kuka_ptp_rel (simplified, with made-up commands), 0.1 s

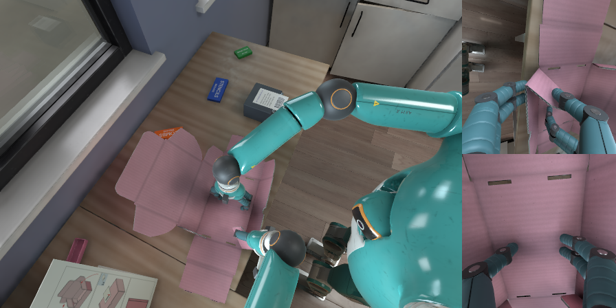R joints 113 7 -108 55 -59 66 49, 486 116 19, -2 0 -100, -98 -22 1, 66, tips 0 -42 145, 12 41 147, -12 41 147. L joints 91 77 -89 143 -120 70 104, 370 200 59, 36 -4 -93, 92 21 34, 37, tips 0 29 145, 12 -25 147, -12 -25 147. Torso joints 473. Base. Camera 326 319 824, 28 -38 -88, -85 -52 -4

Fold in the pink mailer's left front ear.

R: PTP_REL {A1 0.03, A2 -0.03, A3 0.00, A4 0.02, A5 0.00, A6 0.00, A7 0.05}
R: GRIP(62.7)
L: PTP_REL {A1 -0.31, A2 -0.90, A3 0.03, A4 0.34, A5 -1.09, A6 0.67, A7 1.45}
L: GRIP(33.9)
L: SET_index({index_x 0.0, index_y 1.3, index_z 0.0})
L: SET_middle({middle_x 0.0, middle_y 1.4, middle_z 0.0})
